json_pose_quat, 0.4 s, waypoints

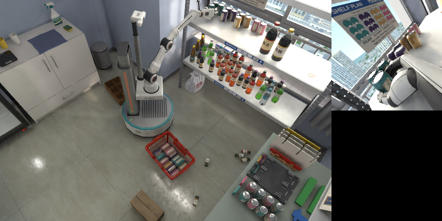R 721 623 1150, 36 90 -26, 93 -37 0, 62, tips 22 23 177, 33 106 178, 9 107 178, -14 61 80, -31 59 72. Base. Camera 154 -1565 2333, 2 59 -81, 100 -3 1
{"arm": {"position": [0.721, 0.623, 1.150], "rotation": [0.341, -0.657, -0.447, -0.502], "gripper": 0.062, "thumb": [0.022, 0.023, 0.177], "index": [0.033, 0.106, 0.178], "middle": [0.009, 0.107, 0.178], "ring": [-0.014, 0.061, 0.080], "little": [-0.031, 0.059, 0.072]}, "base": [0.000, 0.000, 0.000]}

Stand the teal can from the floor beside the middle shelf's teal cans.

{"arm": {"position": [0.717, 0.613, 1.152], "gripper": 0.073, "thumb": [0.022, 0.018, 0.177], "index": [0.033, 0.114, 0.178], "middle": [0.009, 0.113, 0.178], "ring": [-0.014, 0.061, 0.082], "little": [-0.031, 0.059, 0.074]}}
